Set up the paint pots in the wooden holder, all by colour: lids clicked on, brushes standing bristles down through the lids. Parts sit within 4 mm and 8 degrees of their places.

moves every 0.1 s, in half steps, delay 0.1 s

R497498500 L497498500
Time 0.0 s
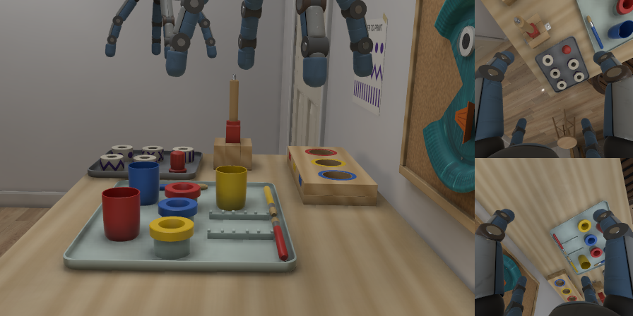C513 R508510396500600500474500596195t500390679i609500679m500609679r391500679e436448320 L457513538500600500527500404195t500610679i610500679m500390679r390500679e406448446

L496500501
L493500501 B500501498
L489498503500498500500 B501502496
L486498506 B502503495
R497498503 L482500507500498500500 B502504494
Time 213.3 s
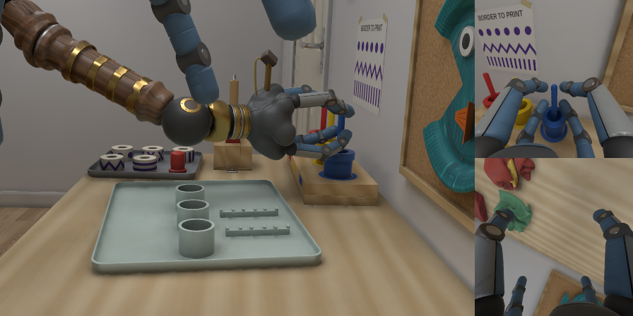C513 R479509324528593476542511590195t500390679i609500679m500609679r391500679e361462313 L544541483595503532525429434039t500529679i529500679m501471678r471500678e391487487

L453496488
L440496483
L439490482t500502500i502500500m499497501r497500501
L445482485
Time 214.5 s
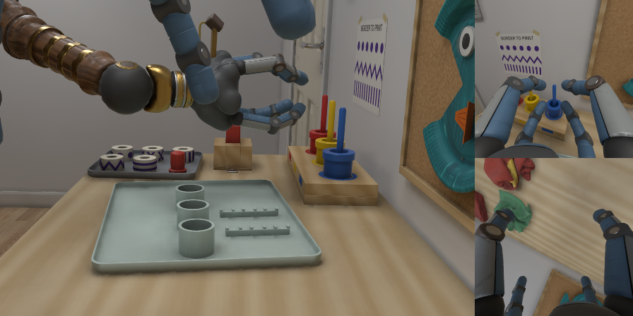C513 R479509324528593476542511590195t500390679i609500679m500609679r391500679e361462313 L521528475595504532525429434050t500535679i535500679m500465679r466500679e376488511

hold
hold
hold
hold
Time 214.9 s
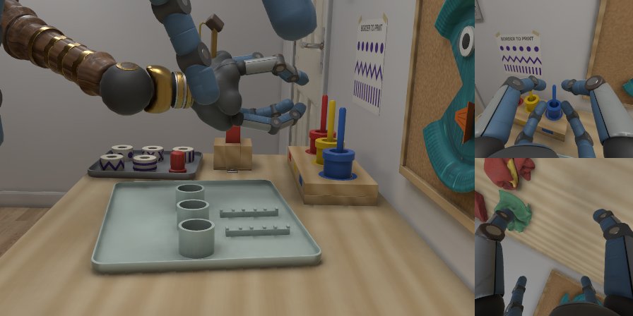C513 R479509324528593476542511590195t500390679i609500679m500609679r391500679e361462313 L521528475595503532525429434050t500535679i535500679m500465679r466500679e376488511

hold
hold
hold
hold
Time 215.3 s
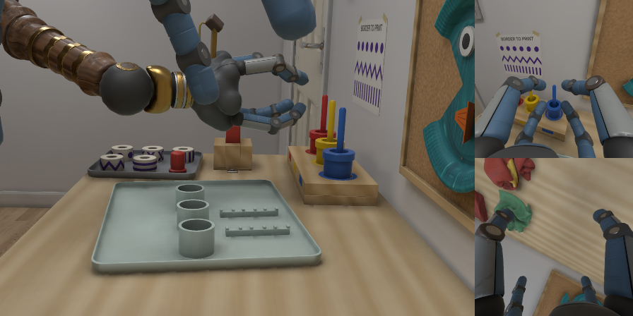C513 R479509324528593476542511590195t500390679i609500679m500609679r391500679e361462313 L521528475595503532524429434050t500535679i535500679m500465679r466500679e376488511

done
